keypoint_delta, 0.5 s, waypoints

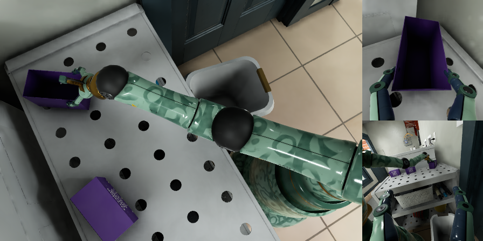R 454 490 400, -92 7 -37, -36 16 92, 83, tips 0 -50 96, 0 49 97. L -242 612 228, -72 67 18, 12 -13 98, 65, tips 0 37 97, 0 -38 97. Camera 1480, 3 97 24, 100 -3 0

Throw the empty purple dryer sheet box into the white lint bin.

R500500500500500500500500500 L536429510510512487501498517t500485500i500525498
